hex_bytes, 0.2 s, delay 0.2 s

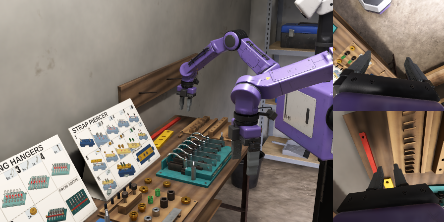R 90 654 1969, -8 100 4, 89 9 -45, 30. L 214 498 994, 0 100 0, 24 0 -97, 94. Base. Camera 759, -1 32 95, 100 2 0

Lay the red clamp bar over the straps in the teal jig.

74072F8AF800800800AD7800800800800800800000800800800
